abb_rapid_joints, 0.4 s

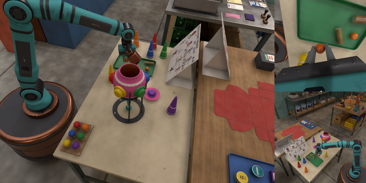R joints 7 11 102 0 67 93, 736 -83 100, 0 0 -100, 99 -17 0, 30. Base. Camera 441 -1003 928, 25 59 -77, 94 -33 6
MoveAbsJ [7.0,10.5,102.1,-0.1,67.2,92.7], vmax, fine, tool0;
g_MoveTo 30.4;
Set_base [0.0,0.0,0.0];

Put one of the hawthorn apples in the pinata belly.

MoveAbsJ [12.2,10.0,93.4,-1.4,77.1,85.8], vmax, fine, tool0;
g_MoveTo 28.8;
